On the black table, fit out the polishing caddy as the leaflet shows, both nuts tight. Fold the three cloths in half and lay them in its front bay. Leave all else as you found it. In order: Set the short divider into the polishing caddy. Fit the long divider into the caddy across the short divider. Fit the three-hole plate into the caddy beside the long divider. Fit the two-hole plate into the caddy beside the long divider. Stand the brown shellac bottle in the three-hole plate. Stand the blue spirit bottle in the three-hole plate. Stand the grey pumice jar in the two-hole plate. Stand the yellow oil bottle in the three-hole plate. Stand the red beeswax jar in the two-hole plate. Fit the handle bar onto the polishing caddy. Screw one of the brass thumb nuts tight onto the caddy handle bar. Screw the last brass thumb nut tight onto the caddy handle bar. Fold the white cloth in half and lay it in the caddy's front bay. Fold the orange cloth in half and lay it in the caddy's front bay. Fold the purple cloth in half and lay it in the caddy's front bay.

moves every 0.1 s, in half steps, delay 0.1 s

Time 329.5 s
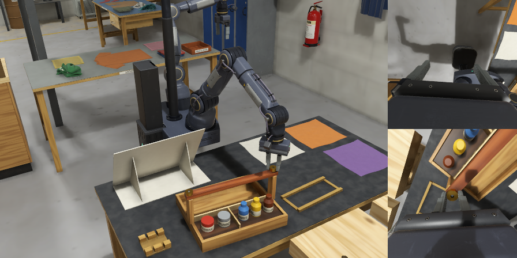C529 R573718559500600500413500549027e538622619 L542649808500600500539500408110e468607787

R498498501500582500500
R498498501500582500500
R498498501500582500500
R498498501500580500500
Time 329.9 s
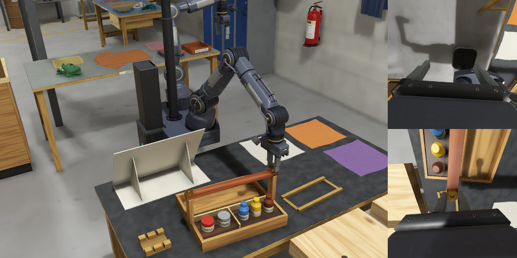C529 R573718559500600500457500590027e540623620 L541649808500600500539500408110e468607787

R498498501500582500500
R498498501500582500500
R498498501500582500500
R498498501499584498500
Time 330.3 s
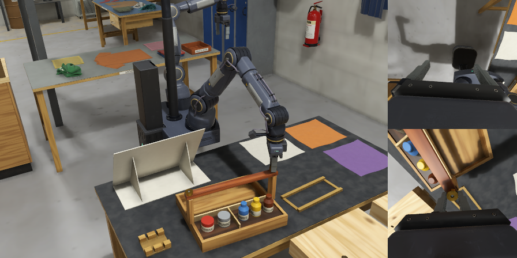C529 R573718559500600500514500599027e543623622 L541649808500600500539500408110e468607787

R498498501499582498500
R498498501502570499500
R498498501500538500500
R498498501500512500500
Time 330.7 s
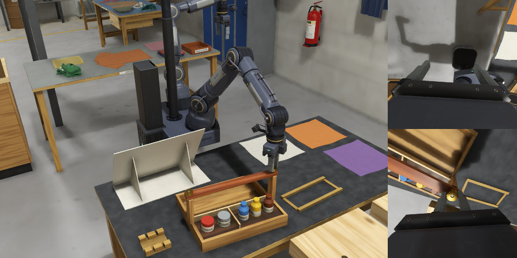C529 R573718559500600500563500578027e545623623 L541649808500600500539500408110e468607787

hold
hold
R498498501500500500515
hold
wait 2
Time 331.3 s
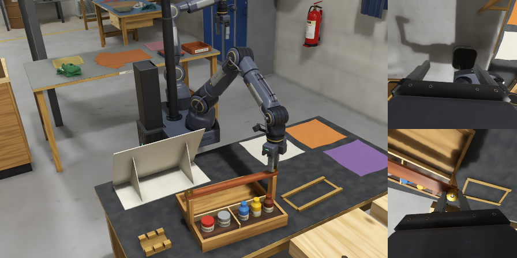C529 R573718559500600500564500577027e546624623 L541649808500600500539500408110e468607787

hold
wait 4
R496498500
hold
hold
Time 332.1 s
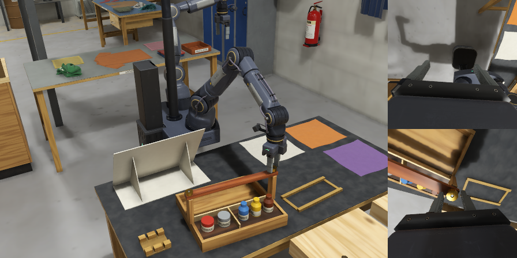C529 R572718559500600500564500577042e545624623 L541649808500600500539500408110e468607787

hold
R498498501500482500500
R498498501500436500500
R497498499500396500500
R496498500500378500500
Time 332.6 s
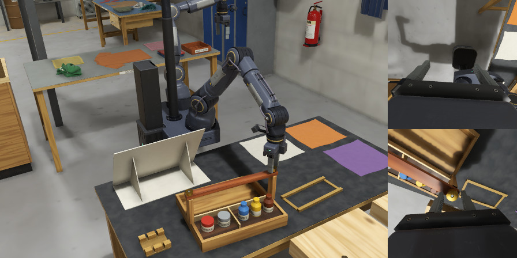C529 R573718559500600500539500592042e544623622 L542649808500600500539500408110e468607787

R498498501500374500500
R498498501500374500500
R498498501499374498500
R498498501499376498500
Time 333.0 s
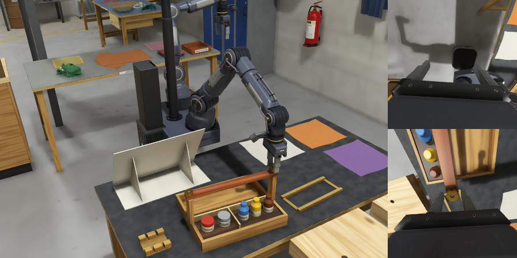C529 R573718559500600500451500587042e541623621 L542649808500600500539500408110e468607787

R497498499500378500500
R498498501500376500500
R498498501500376500500
R497498502500376500500
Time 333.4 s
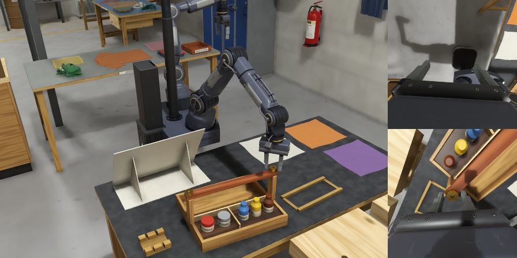C529 R573718559501600500402501518042e538622619 L541649808500600500539500408110e468607787

R496498500498376501500
R498500501498376501500
R498500501500394500500
R498498501500440500500
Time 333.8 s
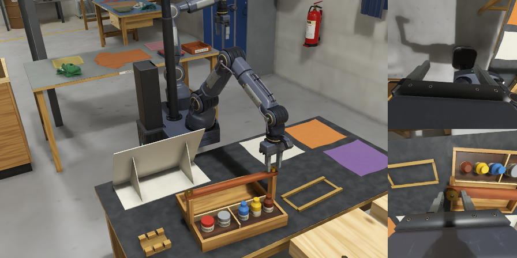C529 R573719559500600500425500434042e536622618 L541649808500600500539500408110e468607787

hold
hold
hold
hold
R498500501500500500497
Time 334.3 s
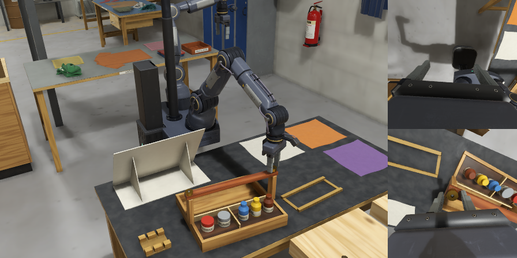C529 R573718559500600500436500423042e535622618 L541649808500600500539500408110e468607787

hold
hold
hold
hold
hold
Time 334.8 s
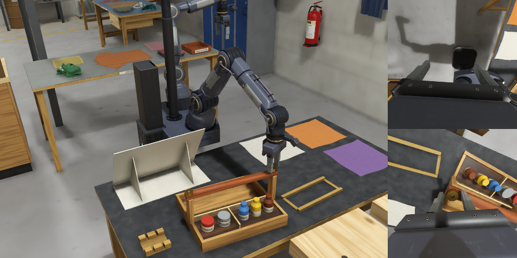C529 R573719559500600500436500423042e536622618 L541649808500600500539500408110e468607787

R497498502500500500497
hold
R498498501500500500497
R497498499
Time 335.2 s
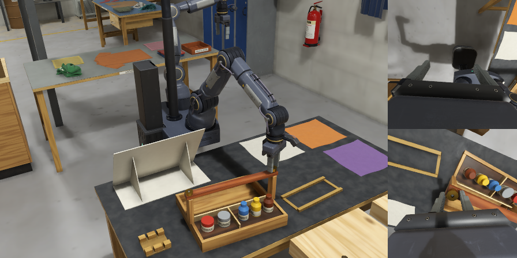C529 R573719559500600500436500423033e535622618 L541649808500600500539500408110e468607787

R497498499502500499497
hold
R498498501499500498497
hold
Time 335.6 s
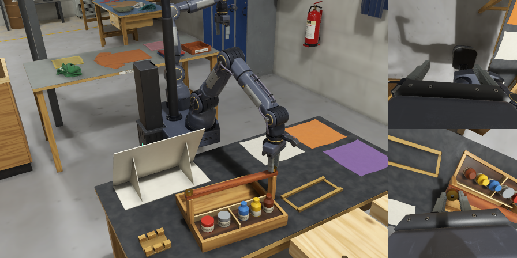C529 R573719559501600500436501423028e535622618 L541649808500600500539500408110e468607787

R498498501500500500497
hold
R498498501500500500497
R498498501500500500497
hold
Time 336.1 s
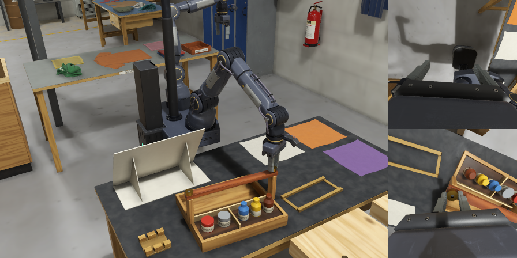C529 R573719559501600500436500423028e535622618 L541649808500600500539500408110e468607787

R498498501500500500497
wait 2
R498498501500512500500
R498498501500544500500
R498498501500570500500
R497498502500580500500
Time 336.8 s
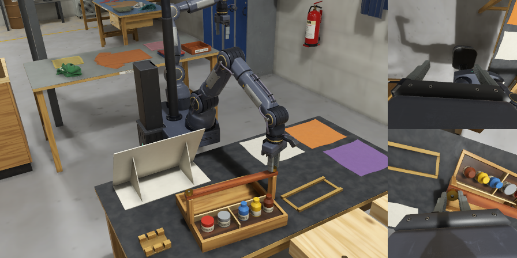C529 R573719559500600500426500432028e536623618 L541649808500600500539500408110e468607787

R497498502500582500500
R497498502500582500500
R497498502500584500500
R497498502500584500500
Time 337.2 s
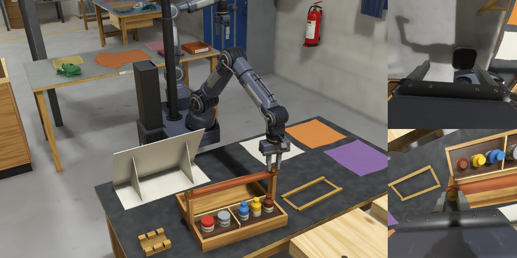C529 R573719559500600500401500484028e538622619 L542649808500600500539500408110e468607787

R498498501500582500500
R498498501500582500500
R498498501500582500500
R498498501500582500500
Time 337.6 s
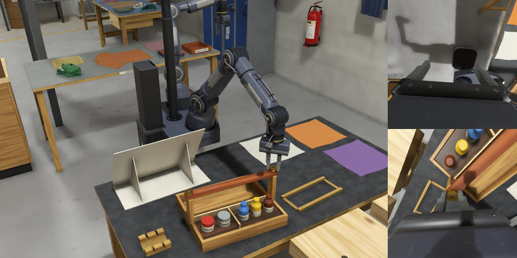C529 R573719559500600500410500543028e540623621 L541649808500600500539500408110e468607787

R497498502500584500500
R497498502499582498500
R498498501500582500500
R498498501502582499500
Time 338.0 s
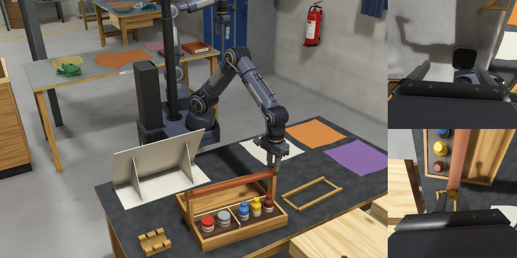C529 R573719559500600499457500590028e544623622 L542649808500600500539500408110e468607787

R498498501500582500500
R498498501500582500500
R498498501500582500500
R498498501499582498500
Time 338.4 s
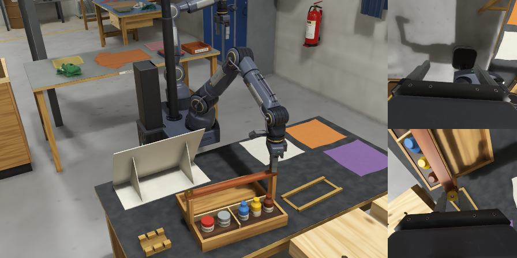C529 R573719559500600500507500600028e546624623 L541649808500600500539500408110e468607787

R498498501499582498500
R498498501500570500500
R498498501500538500500
R498498501500512500500
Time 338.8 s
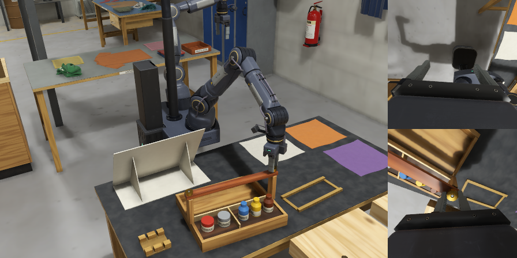C529 R573719559500600500560500580028e548624625 L541649808500600500539500408110e468607787

hold
hold
R498498501500500500515
hold
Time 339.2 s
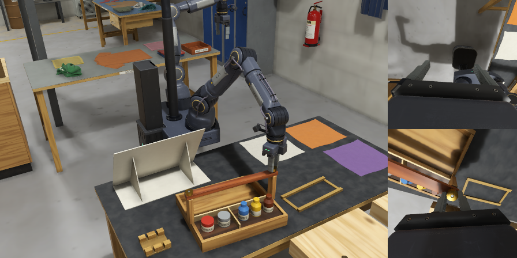C529 R573719559500600500564500577028e549625625 L541649808500600500539500408110e468607787

hold
hold
hold
hold
R496498500500482500500
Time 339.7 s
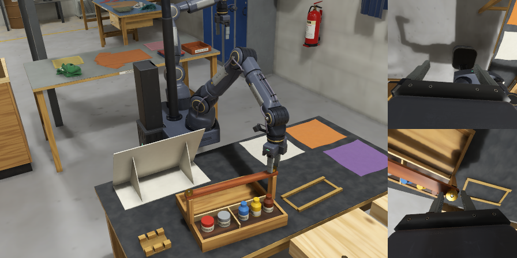C529 R573719559499600500564500577043e549625625 L542649808500600500539500408110e468607787

R496498500500436500500
R497498499500396500500
R497498499499378498500
R497498499499376498500
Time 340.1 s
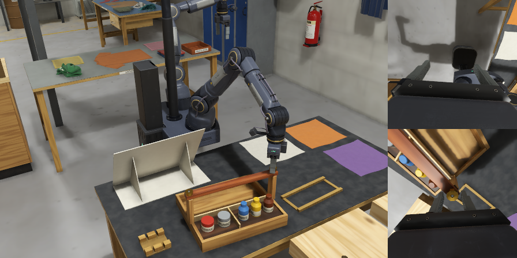C529 R573719559500600500507500600043e546624623 L542649808500600500539500408110e468607787

R497498502500376500500
R498498501500378500500
R498498501500376500500
R497498502500376500500
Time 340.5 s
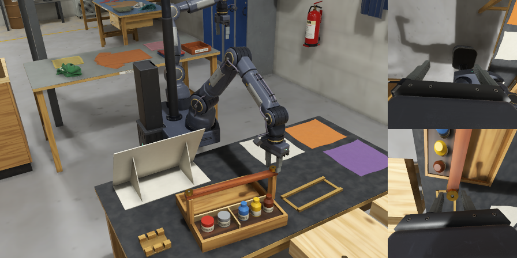C529 R573719559500600500426501567043e542623622 L542649808500600500539500408110e468607787

R497498502500376500500
R498498501500378500500
R498498501499378498500
R498498501499378498500
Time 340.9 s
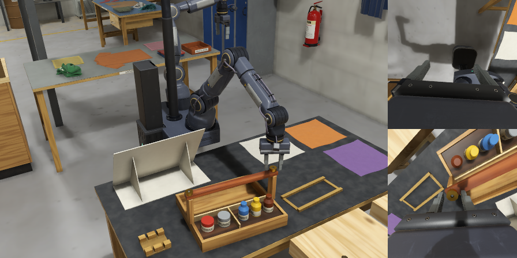C529 R573719559501600500401501484043e539622620 L542649808500600500539500408110e468607787

R498498501498376501500
R498498501498394501500
R498498501500440500500
R496498500500480500500
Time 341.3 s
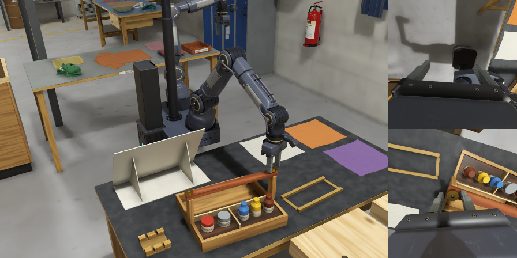C529 R573719559501600500434500425043e537622619 L542649808500600500539500408110e468607787

hold
hold
hold
R498498501500500500497
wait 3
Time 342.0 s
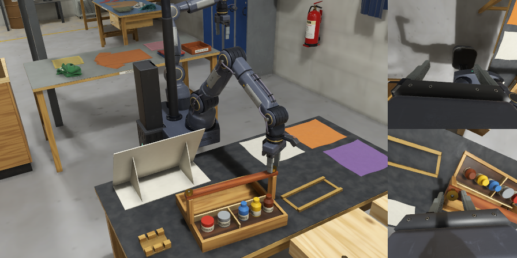C529 R573719559501600500436500423043e537622619 L541649808500600500539500408110e468607787

hold
R498500501500502500497
hold
R498498501500500500497
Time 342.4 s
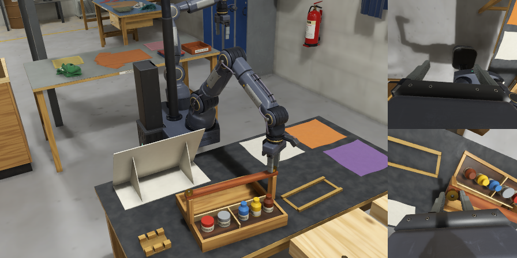C529 R573719559501600500436500423037e537622619 L541649808500600500539500408110e468607787

hold
R497498502500500500497
hold
R497498499499500498497
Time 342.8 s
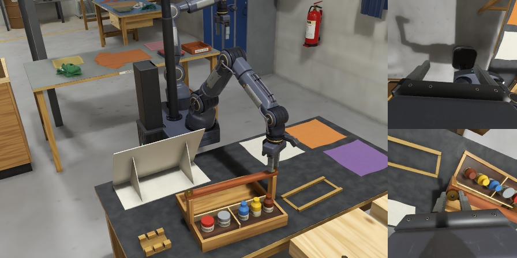C529 R573719559500600500436500423031e537622619 L541649808500600500539500408110e468607787

hold
R498498501500500500497
hold
R498498501500500500497
R498498501500500500497
R498498501500500500497
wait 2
R498498501502512499500
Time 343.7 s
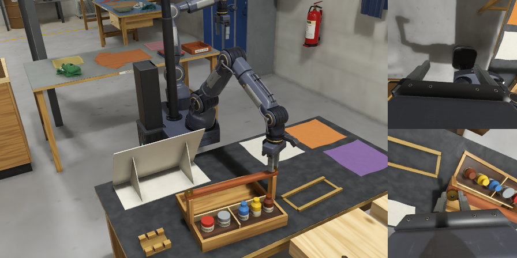C529 R573719559501600500436500423028e537622619 L541649808500600500539500408110e468607787

R498498501502542499497
R498498501500570500500
R498498501500580500500
R498498501500582500500
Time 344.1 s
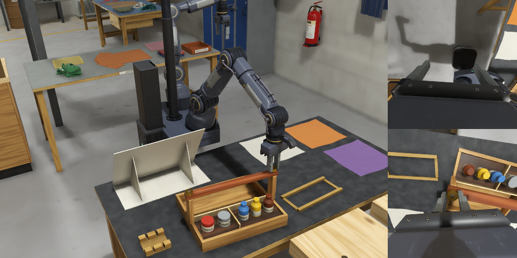C529 R573719559501600500413500450028e539623619 L541649808500600500539500408110e468607787

R498498501499582498500
R498498501499582498500
R498498501500582500500
R498498501502584499500
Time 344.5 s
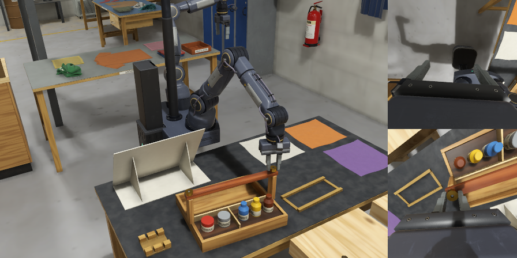C529 R573719559501600499400501507028e541623621 L541649808500600500539500408110e468607787

R498498501502582499500
R498498501500582500500
R498498501500582500500
R498498501500582500500
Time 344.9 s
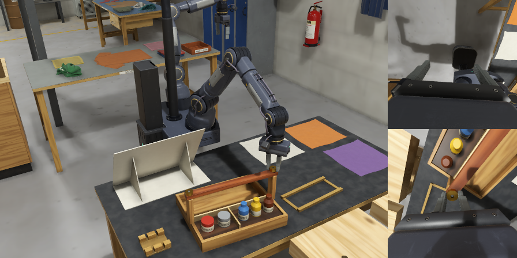C529 R573719559500600499422500562028e544623622 L541649808500600500539500408110e468607787

R497498502500582500500
R497498502499582498500
R497498502500582500500
R497498502500582500500
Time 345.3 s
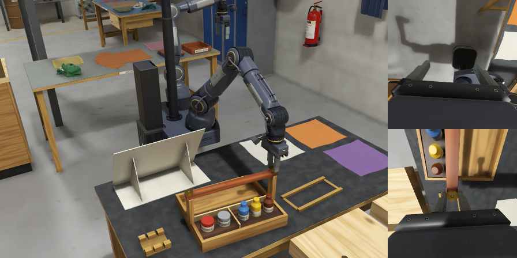C529 R573719559500600499471501596028e546624624 L542649808500600500539500408110e468607787

R497498502500580500500
R498498501502582499500
R498498501500582500500
R498498501500582500500
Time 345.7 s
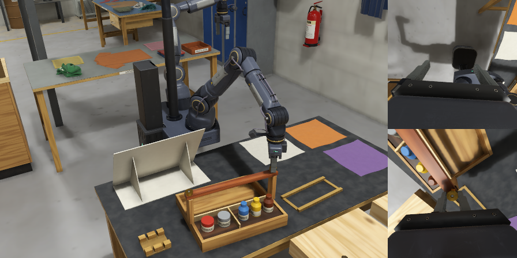C529 R573719559500600500522500598028e549624625 L542649808500600500539500408110e468607787

R498498501500572500500
R497498502500540500500
hold
hold
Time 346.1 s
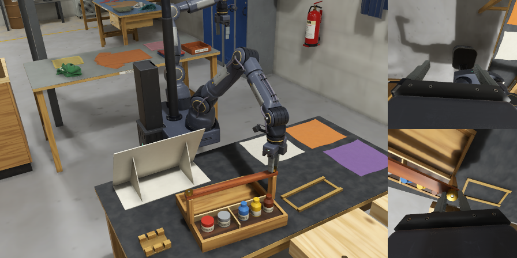C529 R573719559499600500564500577028e551625626 L542649808500600500539500408110e468607787

R498498501500500500515
hold
hold
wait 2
R496498500
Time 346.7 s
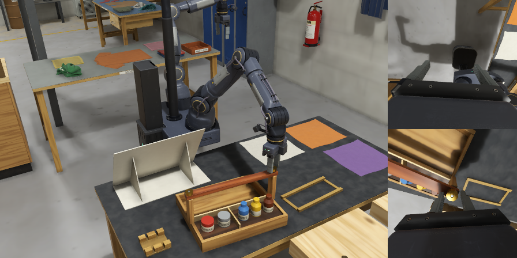C529 R573719559499600500564500577043e551625626 L542649808500600500539500408110e468607787

hold
hold
hold
R498498501500482500500
R498498501500436500500
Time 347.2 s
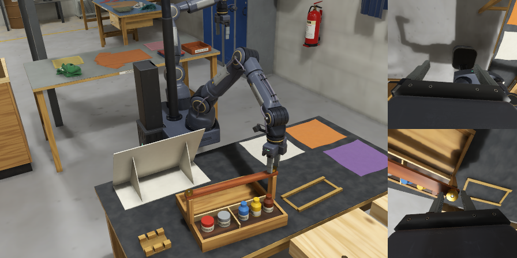C529 R573719559499600500560500580043e551625626 L542649808500600500539500408110e468607787

R497498499499396498500
R496498500499380498500
R496498500500376500500
R498498501500378500500
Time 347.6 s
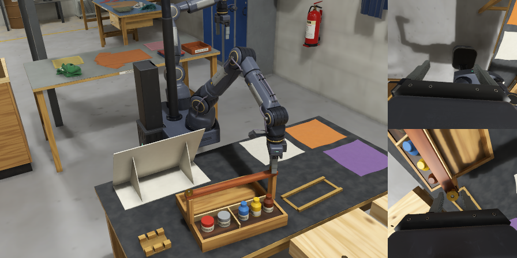C529 R572719559500600499483501599043e547624624 L541649808500600500539500408110e468607787

R500498500500378500500
R498498501498378501500
R498498501500378500500
R497498502500376500500
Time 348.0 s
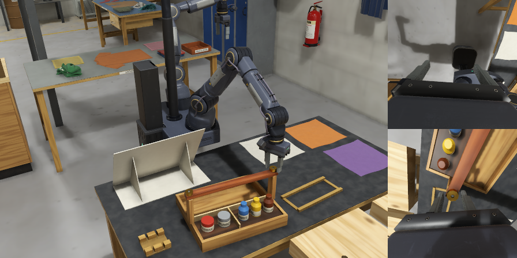C529 R573719559500600499419501558043e544623623 L542649808500600500539500408110e468607787

R496498500500376500500
R498498501500374500500
R498498501500376500500
R497498502500378500500
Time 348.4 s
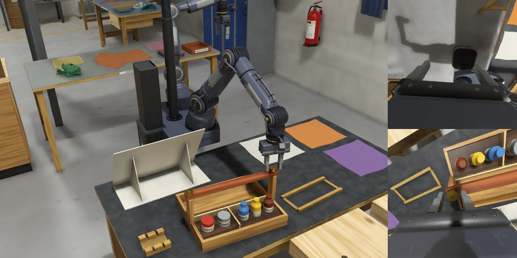C529 R573719559501600500407501463043e540623620 L541649808500600500539500408110e468607787

R497498502500392500500
R498498501500440500500
hold
R497498499499498498500
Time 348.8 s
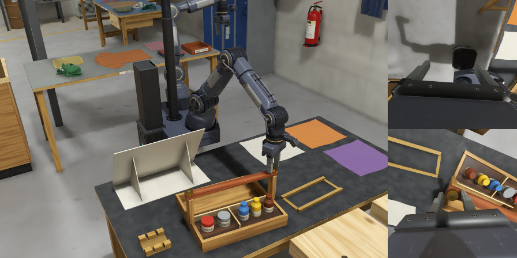C529 R573719559501600500436501423043e538623619 L541649808500600500539500408110e468607787

hold
hold
hold
R498498501500500500497
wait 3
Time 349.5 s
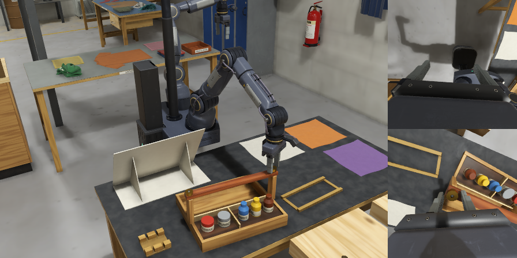C529 R573719559501600500436501423043e538622619 L541649808500600500539500408110e468607787

R497498502500500500497
hold
R498498501500500500497
hold
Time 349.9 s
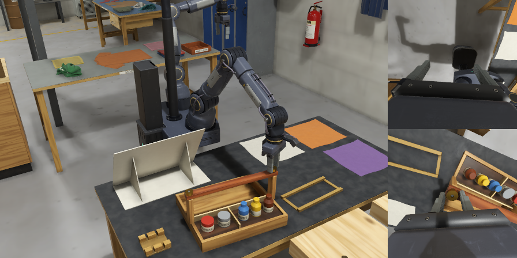C529 R573719559501600500436501423033e538622619 L541649808500600500539500408110e468607787

R498500501500500500497
hold
R497498502500500500497
hold
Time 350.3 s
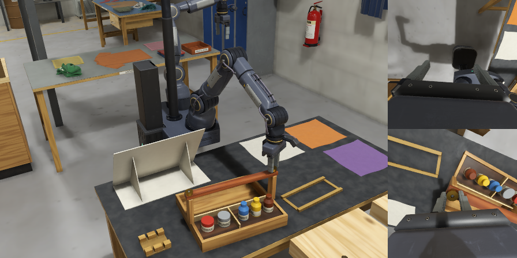C529 R573719559501600500436501423030e538623619 L541649808500600500539500408110e468607787

R498498501500500500497
hold
R498498501500500500497
R498498501500500500497
hold
R498498501500500500497
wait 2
R498498501500514500500
R498498501500544500500
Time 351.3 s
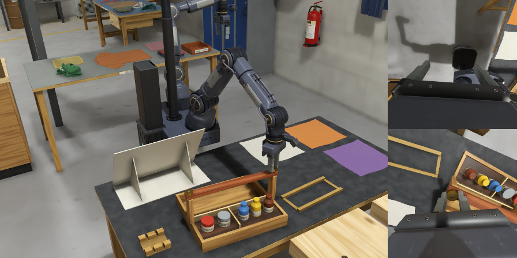C529 R573719559501600500436501424028e538623619 L541649808500600500539500408110e468607787

R498498501500570500500
R498498501502580499500
R498498501502582499500
R498498501500580500500
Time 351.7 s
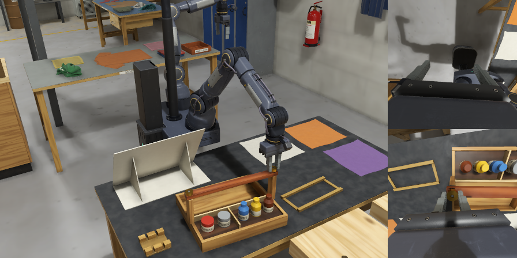C529 R573719559501600500404501470028e541623620 L541649808500600500539500408110e468607787

R498498501499582498500
R498498501499582498500
R498498501500582500500
R498498501500582500500
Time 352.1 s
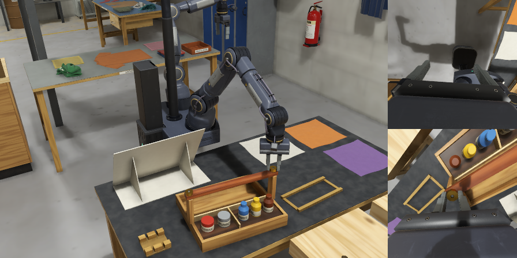C529 R573719559500600499404501529028e543623622 L541649808500600500539500408110e468607787

R497498502500582500500
R497498502500582500500
R497498502502582499500
R498498501502584499500
